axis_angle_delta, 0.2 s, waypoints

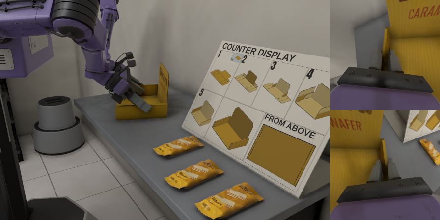R 489 -134 38, 76 -20 -62, 6 -92 38, 21. L 474 109 36, 73 28 -62, 4 -93 -38, 22. Base. Camera 462 -1072 386, 9 93 -35, 100 -10 0

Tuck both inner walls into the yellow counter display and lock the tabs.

right position: 0.0 0.1 -0.1; rotation: -0.83 0.27 -0.49 2.0; gripper: 3.4
left position: 0.0 -0.1 -0.1; rotation: 0.78 0.31 0.54 2.2; gripper: 3.4
base: 0.0 0.0 0.0
